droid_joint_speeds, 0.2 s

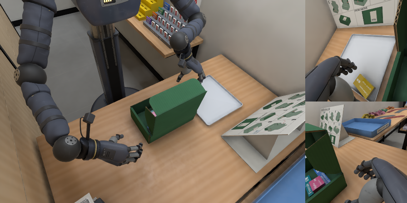R joints 37 34 -30 62 98 -69 -18, 579 -199 111, -35 63 -69, 88 48 0, 64, tips 15 7 124, 21 87 126, 4 86 125, -13 87 121, -28 89 109. L joints 31 34 -53 116 16 -114 103, 450 192 102, -7 -10 -99, -60 -79 12, 85, tips 15 4 124, 21 -97 125, 4 -97 125, -12 -98 122, -28 -98 106. Torso joints 779. Base. Camera 856 -309 734, -50 36 -79, 54 84 4

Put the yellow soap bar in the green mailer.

[0.01, 0.00, 0.00, -0.01, 0.00, 0.00, 0.00, 0.33, 0.000, 0.000, 0.000, 0.000, 0.000, 0.000, 0.000, 0.000, 0.000, 0.000, 0.000, 0.000, 0.000, 0.000, 0.000, 0.11, 0.09, -0.20, -0.17, 0.23, -0.07, 0.75, 0.11, 0.000, 0.000, 0.000, 0.000, 0.000, 0.000, 0.000, 0.000, 0.000, 0.000, 0.000, 0.000, 0.000, 0.000, 0.000, -0.002, 0.000, 0.000, 0.00]
